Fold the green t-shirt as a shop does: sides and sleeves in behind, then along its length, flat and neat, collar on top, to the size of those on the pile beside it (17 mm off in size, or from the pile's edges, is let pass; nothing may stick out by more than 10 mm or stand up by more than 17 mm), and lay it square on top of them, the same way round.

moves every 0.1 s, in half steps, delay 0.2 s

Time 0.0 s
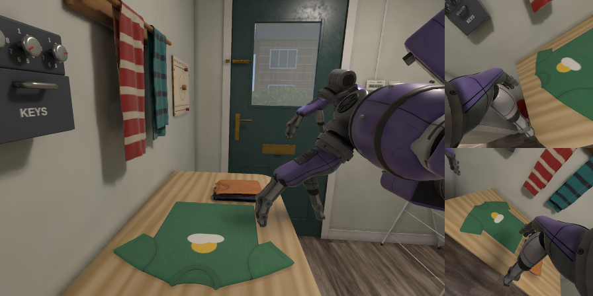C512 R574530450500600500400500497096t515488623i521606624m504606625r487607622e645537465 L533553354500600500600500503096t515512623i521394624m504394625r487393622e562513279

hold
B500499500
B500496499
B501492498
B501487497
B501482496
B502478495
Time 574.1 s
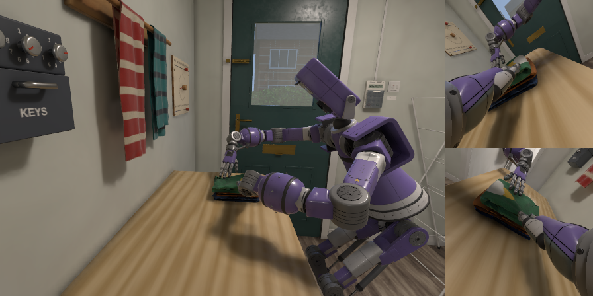C512 R514601548498600493474492404030t555604574i526644597m504653602r482645598e587553601 L528605475499595533503533405030t555396575i527357597m504346602r482355597e583566391

hold
Rm500498501
hold
hold
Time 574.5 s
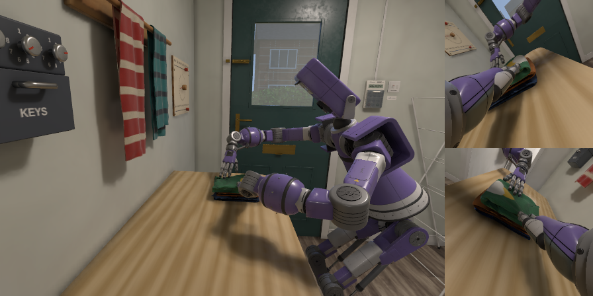C512 R514601548498600493474492404030t555604574i526644597m504653602r482645598e587553601 L528606475499595533503533405030t555396575i527357597m504346602r482355597e583566391

Rm500499502
hold
L498502500
L498504502
L500504502
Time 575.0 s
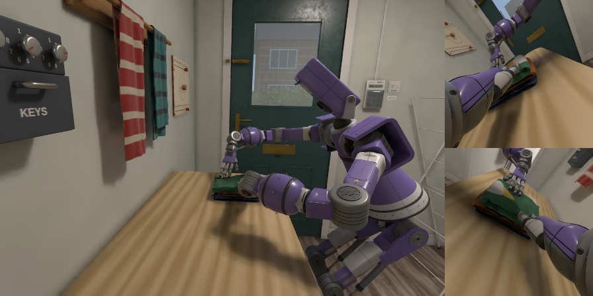C512 R514601548498600493474492404030t555604574i526644597m504654602r482645598e587553601 L528606475499595533503533405030t555396575i527357597m504346602r482355597e583566391

L500504500
R500500500
hold
hold
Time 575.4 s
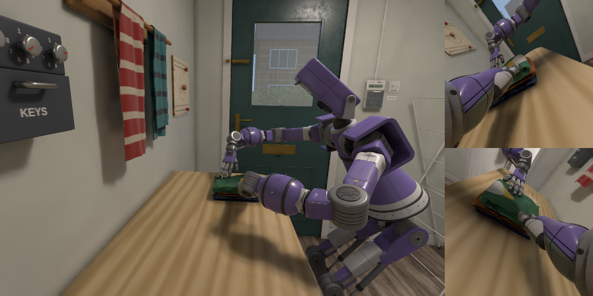C512 R514601548498600493474492404030t555604574i526644597m504653602r482645598e587553601 L528606475499595533503533405030t555396575i527357597m504346602r482355597e583567392

hold
R500498500 L500498500
R500496500 L500496500
R498494500 L500494500
R498492500 L500492500
R500490500 L500492500
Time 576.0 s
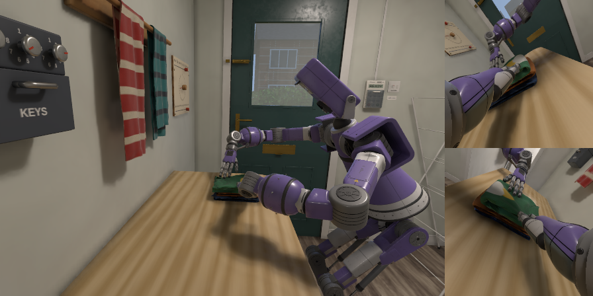C512 R514601548498600493474493404030t555604574i526644597m504653602r482645598e587553601 L528606475499595533503533406030t555396575i527357597m504346602r482355597e583566392

R500490500m499500500 L500490500
R500488500m500501499 L500488500
R500486500 L500486500
R500486502 L500484500
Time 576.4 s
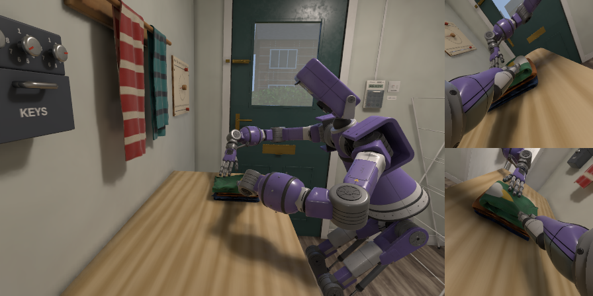C512 R514599548498600493474493404029t555604574i526643597m504652603r482645598e587552601 L528604475499595532503532405030t555396575i527357597m504346602r482355597e583566391

R500486502 L500482500
R500484502 L500482500
R500484502 L500482498
R499486504 L499480494e499484494
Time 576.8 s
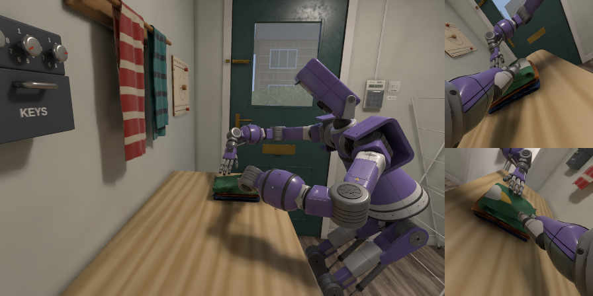C512 R514596549498600493474493404030t555604574i526643597m504653602r482645598e587551602 L528601475499595532503532405030t555396575i527357597m504346602r482355597e583565391

R500486508 L497478486496498499500
R499486515 L496476480492496500500
R500486518 L495474473487496498500
R500486520 L492474469485496499500
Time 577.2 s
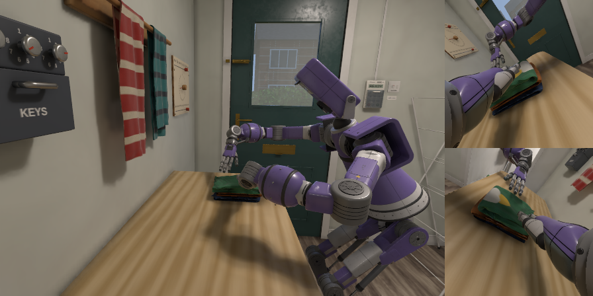C512 R514593550498600493474493404030t555604574i526643597m504653602r482645598e587549602 L528597474499595531503531405030t555396575i527357597m504346602r482355597e583562390

R500488522 L491474463485494499500
R500490520 L493474463484494499500
R498490521 L493476465484496499500
R498490521 L492478469485496499500
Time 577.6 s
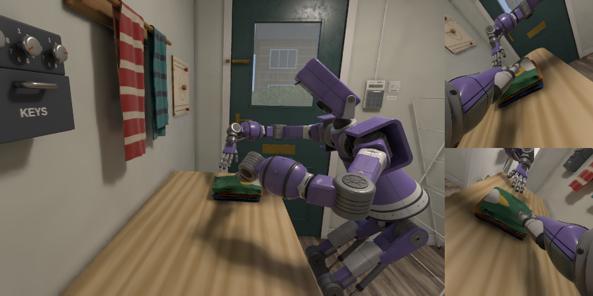C512 R514590554498600493474493404030t555604574i526643597m504653602r482645598e588548603 L526591467499597522507522403030t555396575i527357597m504346602r482355597e583557388

R500494518 L492482471487496498500
R499494515 L495484476489496498500
R500496510 L497488482492498500500
R500498508 L495492487494498501500
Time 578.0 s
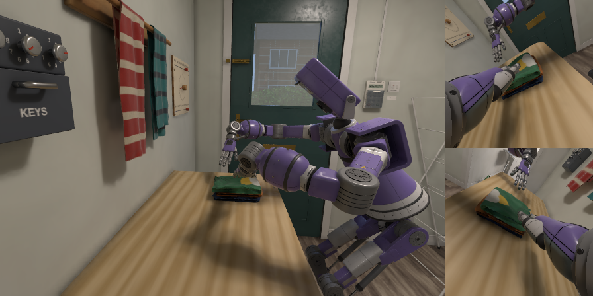C512 R514588558498600493474493404030t555604574i526643597m504653602r482645598e589547603 L525587460499599512510512401030t555396575i527357597m504346602r482355597e583553387

hold
hold
hold
Rt503498501i500498502
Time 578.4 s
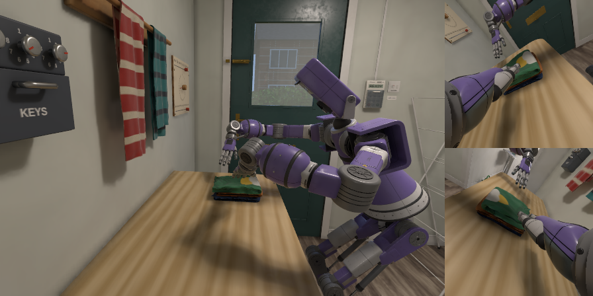C512 R514588560498600493474493404030t555604574i526643597m504653602r482645598e589547604 L524585457499600507512507401030t555396575i527357597m504346602r482355597e583551387

Rt519481512i499490511m500493506r500498502
Rt522453530i497478520m500483514r502490510
Rt500425544i496471522m500471518r503482515
Rt456411539i496473516m500464515r504472518
Rt445430521m500472509r503480512
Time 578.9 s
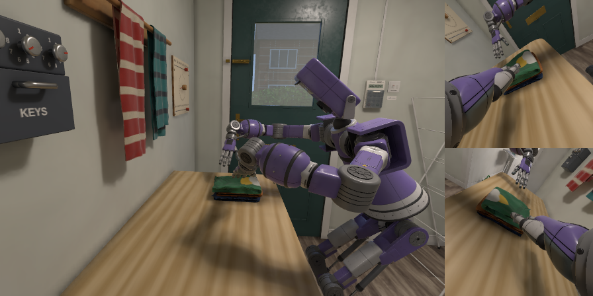C512 R514588560498600493474493404039t573585586i525633608m504645609r483641601e589547604 L524585457499600507512507401030t555396575i527357597m504346602r482355597e583551387

Rt456459503m500484503r502484507
Rt480482497i500498501m500494501r501490504
Rt490493498
hold
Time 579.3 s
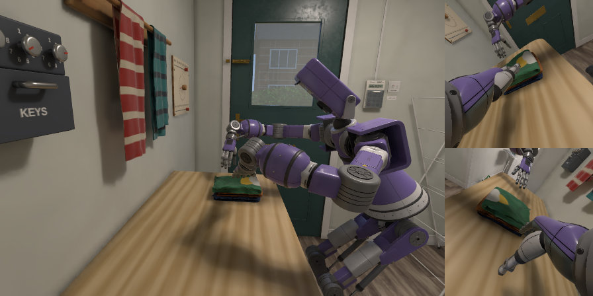C512 R514588560498600493474493404096t525494625i521607624m504608625r487614619e589547604 L524585457499600507512507401030t555396575i527357597m504346602r482355597e583551387

hold
R500504498498498500500
R497510496496494501500
R495516495494490501500
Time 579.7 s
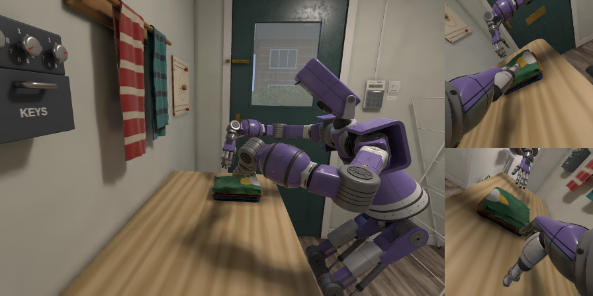C512 R514588560498600493474493404096t515488623i521606624m504606625r487607622e589547604 L524585457499600507512507401030t555396575i527357597m504346602r482355597e583551387

R495522493492486502500
R494526491492484500500
R494526489492484500500
R493524487492484502500
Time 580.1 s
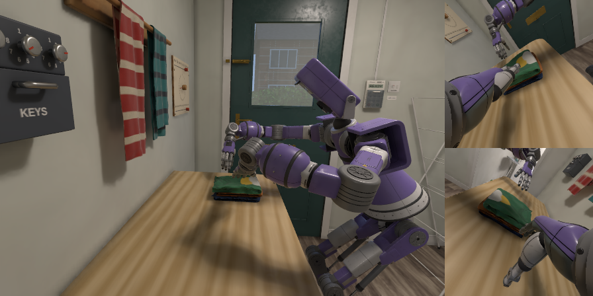C512 R513591558498599489480489403096t515488623i521606624m504606625r487607622e587549602 L524585457499600507512507401030t555396575i527357597m504346602r482355597e583551387

R496524489492486502500
R496520489492488502500
R495516487494490501500
R496512489498492500500
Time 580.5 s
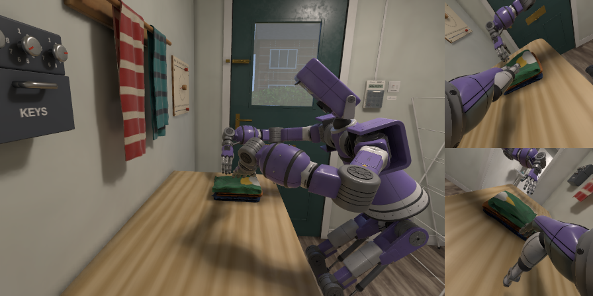C512 R512596556499598483492483402096t515488623i521606624m504606625r487607622e583553597 L524585457499600507512507401030t555396575i527357597m504346602r482355597e583551387

R497508486498496500500
R499504486
R499502486
R499500486
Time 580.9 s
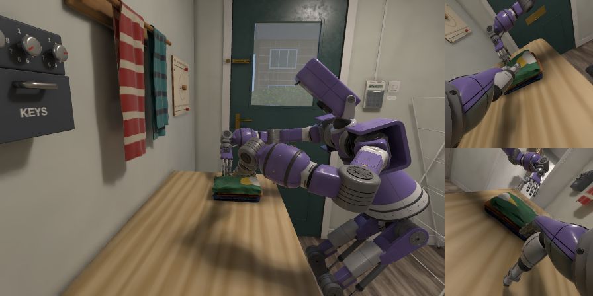C512 R511599553500598479497479402096t515488623i521606624m504606625r487607622e580555594 L524585457499600507512507401030t555396575i527357597m504346602r482355597e583551387

R499500484
R499500484
R499500486
R500500488
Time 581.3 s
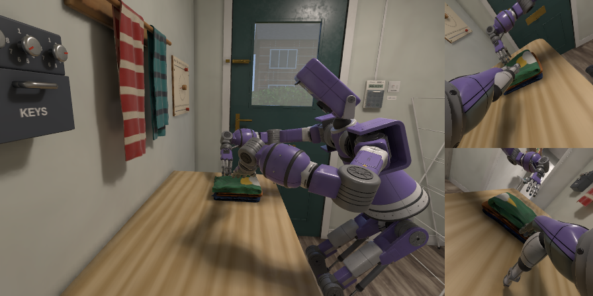C512 R511599550499598479497479402096t515488623i521606624m504606625r487607622e580555594 L524585457499600507512507401030t555396575i527357597m504346602r482355597e583551387

R502500487
R502500487
R500500488
R500500490
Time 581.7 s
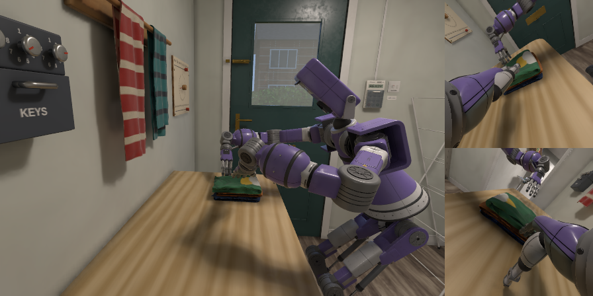C512 R511599547499598479497479402096t515488623i521606624m504605625r487607622e580555593 L524585457499600507512507401030t555396575i527357597m504346602r482355597e583551387

R500500492m500502500
R501500494
R501500494m499502500
R501500494
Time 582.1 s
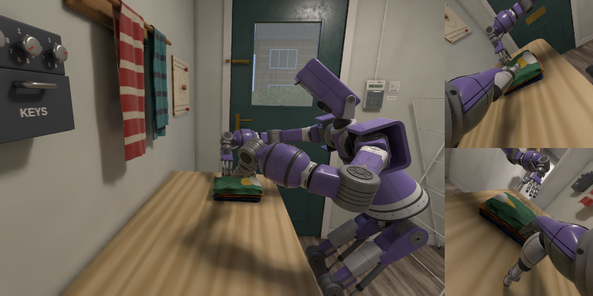C512 R511599545499598479497479402096t515488623i521606624m504605625r487607622e580555593 L524585457499600507512507401030t555396575i527357597m504346602r482355597e583551387

hold
R500502498
Rm500502500
hold
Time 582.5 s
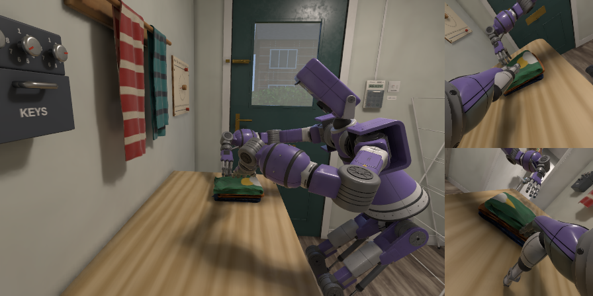C512 R511599544499598479497479402096t515488623i521606624m503606625r487607622e580555593 L524585457499600507512507401030t555396575i527357597m504346602r482355597e583551387

hold
Rm501501500
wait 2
R500498500 L498502498
L495506495500502498500
R500496500 L490510492
L486514492500502500500
R500496500 L482516491500502500500
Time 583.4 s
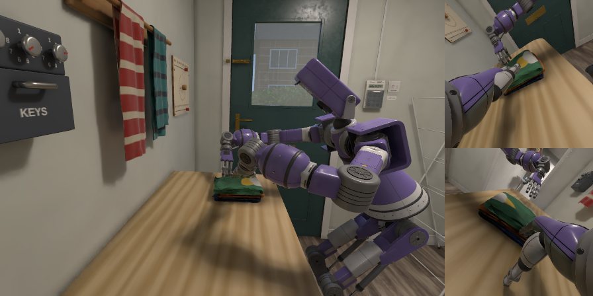C512 R511599544499598479497479402096t515488623i521606624m504607625r487607622e579555593 L524586456499600507511507401030t555396575i527357597m504346602r482355597e582552387

Rm500499500 L482520489500504500500
R500498502 L479524488500504500500
R500498502 L477526488
L478526492500504500500
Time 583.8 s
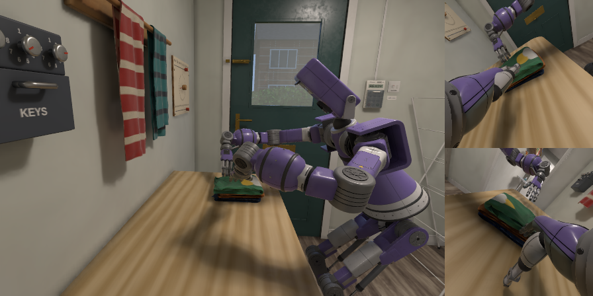C512 R511598544499598479497479402096t515488623i521606624m504607625r487607622e579555593 L520589454500600507509507401030t555396575i527357597m504346602r482355597e581553389

L479526496
L477528498498504502500e487504515
L477532498498504502500
R500500500 L478534500500504500500
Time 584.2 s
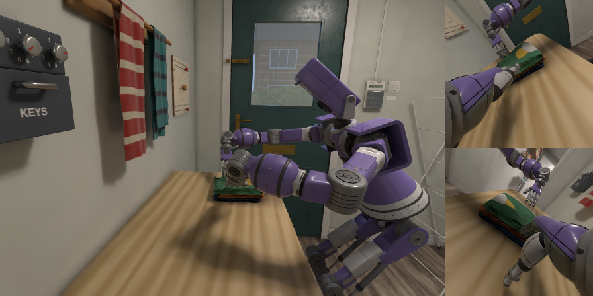C512 R511598544499598479497479402096t515487623i521606624m504606625r487607622e580555593 L516594453500600508507508401030t555396575i527357597m504346602r482355597e578555392

L478538502500504500500
L478534502500504500500
L480532504500504500500
L487524505
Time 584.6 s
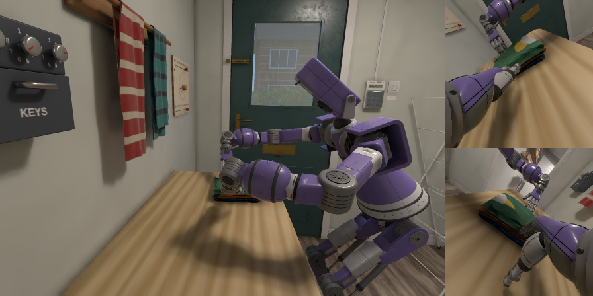C512 R511598544499598479497479402096t515487623i521606624m504606625r487607622e580555593 L511601453500600507504507400030t555396575i527357597m504346602r482355597e575557396

L491516504498502502500
L495508505
L498502509
L500500510
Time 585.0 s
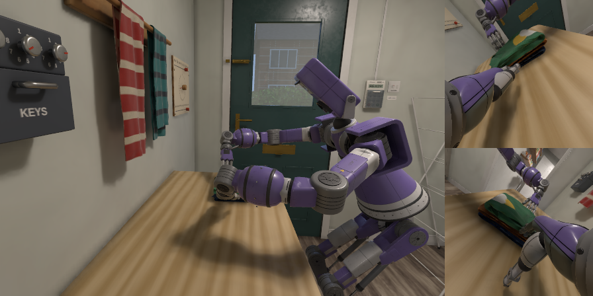C512 R511598544499598479497479402096t515487623i521606624m504606625r487607622e580555593 L508607453500600507501507400030t555396575i527357597m504346602r482355597e572560400

L500500510
L500500510
L500500510
L502500512
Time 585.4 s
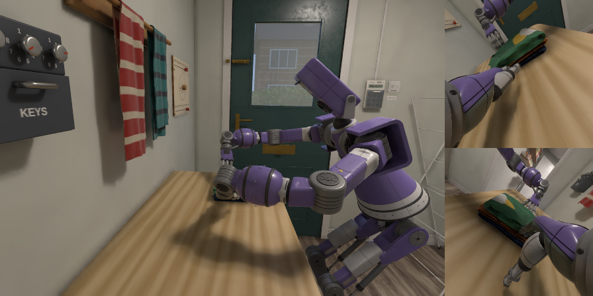C512 R511598544499598479497479402096t515487623i521606624m504606625r487607622e580555593 L507607455500600507501507400029t555396575i527357597m504347602r482355597e572560401

L502500510
L500500508
L500500510
L502500508m500499499
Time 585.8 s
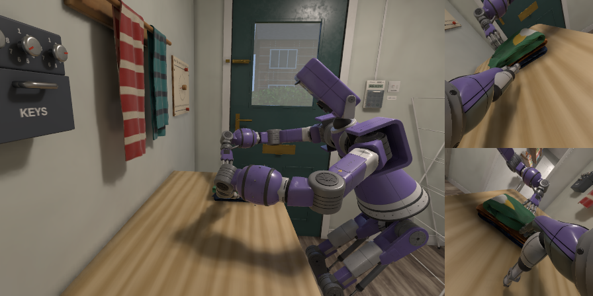C512 R511598544499598479497479402096t515487623i521606624m504606625r487607622e580555593 L508607457500600507501507400029t555396575i527357597m504347603r482355597e572560401

L502500508
L501500506m501498498
L501500506
L501500504
